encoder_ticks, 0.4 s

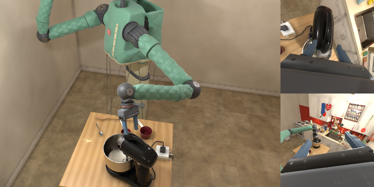R joints 66 24 -7 134 -91 77 -3, 513 -79 839, 26 96 -7, 90 -21 38, 110. L joints -26 71 41 114 -133 104 -76, 538 807 388, 15 49 -86, 96 13 24, 65. Torso joints 924. Camera 1029 1438 1309, -49 -59 -64, -80 60 6
2798,2316,1968,3568,1018,2929,2016,110,1755,2851,2518,3350,537,3230,1181,65,924

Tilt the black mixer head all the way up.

2797,2317,1969,3568,1019,2929,2015,110,1748,2845,2497,3326,523,3193,1177,25,924
